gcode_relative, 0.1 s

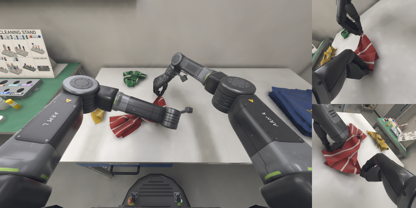R 587 -27 865, 0 0 -100, -26 97 0, 0, tips 16 43 125, 19 54 125, 5 51 126, -12 47 122, -28 49 109. L 436 -26 816, 4 1 -100, -93 -37 -4, 0, tips 15 -36 126, 21 -51 126, 4 -48 126, -13 -47 122, -28 -49 109. Base. Head 0 47. Camera 99 -1 1361, 64 0 -77, 0 -100 0

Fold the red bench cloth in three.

T2 G91 G1 X-0.4 Y0.0 Z3.1 A-0.1 B0.1 C-0.3 S0.0
